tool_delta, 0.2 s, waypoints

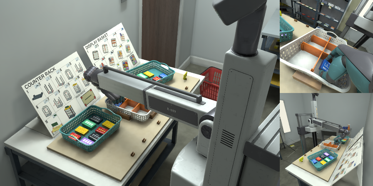R -106 1090 1517, 17 95 25, 87 -3 -49, 16, tips 16 22 122, 15 73 123, 7 33 70, -8 29 64, -17 31 56. Base. Camera 1139, 1 56 83, 100 -1 0

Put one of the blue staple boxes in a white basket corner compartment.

R500500500500500500499t499500500i500499500m500500500r500500499l500500500
